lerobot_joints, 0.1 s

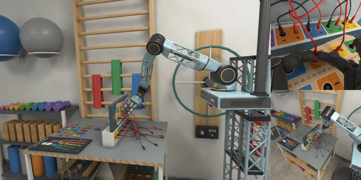R joints -3 60 -42 108 -74 -65 -8, 762 -204 979, 55 35 -76, 0 91 42, 4, tips 0 -16 159, 30 93 176, 0 12 161, -30 93 176. Torso joints 665. Camera 542 1211 1394, 10 -98 -15, -99 -10 -4
{"j1.pos": -3.4, "j2.pos": 59.8, "j3.pos": -42.3, "j4.pos": 107.7, "j5.pos": -73.7, "j6.pos": -64.7, "j7.pos": -7.8, "grip.pos": 3, "thumb_x.pos": 0.0, "thumb_y.pos": -15.6, "thumb_z.pos": 158.7, "index_x.pos": 30.3, "index_y.pos": 93.5, "index_z.pos": 176.5, "middle_x.pos": 0.0, "middle_y.pos": 11.6, "middle_z.pos": 160.8, "ring_x.pos": -30.3, "ring_y.pos": 93.5, "ring_z.pos": 176.4, "t1.pos": 665.2}

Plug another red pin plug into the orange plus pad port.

{"j1.pos": -3.4, "j2.pos": 59.9, "j3.pos": -42.2, "j4.pos": 107.2, "j5.pos": -73.7, "j6.pos": -64.5, "j7.pos": -7.4, "grip.pos": 0, "thumb_x.pos": 0.0, "thumb_y.pos": -6.5, "thumb_z.pos": 153.6, "index_x.pos": 30.3, "index_y.pos": 93.9, "index_z.pos": 176.3, "middle_x.pos": 0.0, "middle_y.pos": -2.4, "middle_z.pos": 152.7, "ring_x.pos": -30.3, "ring_y.pos": 93.9, "ring_z.pos": 176.3, "t1.pos": 665.2}
